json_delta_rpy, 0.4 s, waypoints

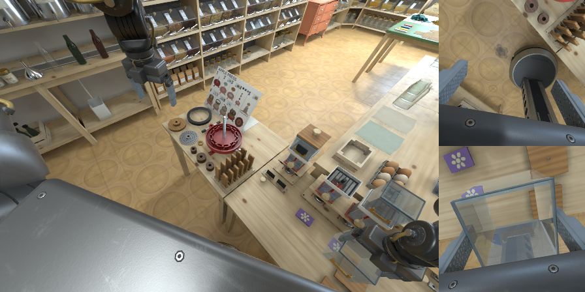R 288 -360 261, 0 0 -100, -53 -85 0, 97. L 471 360 509, 0 0 -100, 0 -100 0, 110. Base. Camera 120 23 832, 57 20 -80, 33 -94 0

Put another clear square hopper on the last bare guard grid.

{"right": {"position": {"x": 143.0, "y": 30.0, "z": 60.4}, "rotation": {"roll": -0.1, "pitch": 0.1, "yaw": -0.1}, "grip": 0.83}, "left": {"position": {"x": 0.3, "y": 1.0, "z": -0.5}, "rotation": {"roll": -0.1, "pitch": 0.0, "yaw": 0.0}}}
